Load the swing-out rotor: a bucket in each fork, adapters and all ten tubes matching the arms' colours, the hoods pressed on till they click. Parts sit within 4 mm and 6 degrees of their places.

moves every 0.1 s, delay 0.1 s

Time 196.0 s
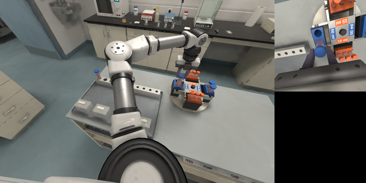C550 R567612371500600499597500474033e484553335 E506550

R500523500
R500516500
R500508499
hold
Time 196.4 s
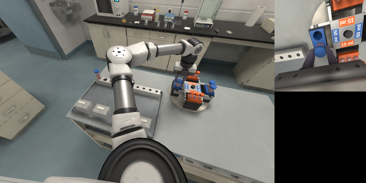C550 R567621371500600499597499474033e484558336 E506550

hold
hold
R500502500500500500513
hold
hold
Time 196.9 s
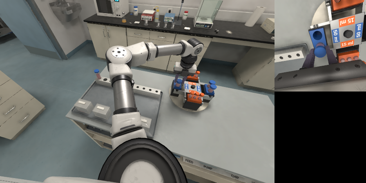C549 R567621371501600500597500474033e484558336 E506550

hold
hold
hold
R499492501
